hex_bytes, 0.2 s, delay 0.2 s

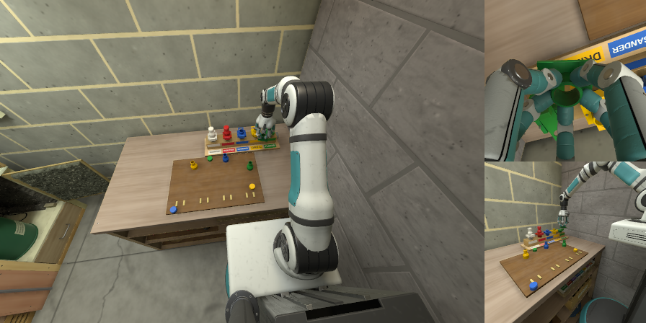R 129 689 684, 0 100 -1, -38 1 92, 25, tips 0 -19 146, 20 -5 146, 13 17 146, -12 17 146, -18 -5 146. Base. Head -7 54. Camera 876, 0 81 58, 100 0 0

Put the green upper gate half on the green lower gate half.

62F92D86981980F66DEF4800800800800800800800800800800800800800800800800800800800800
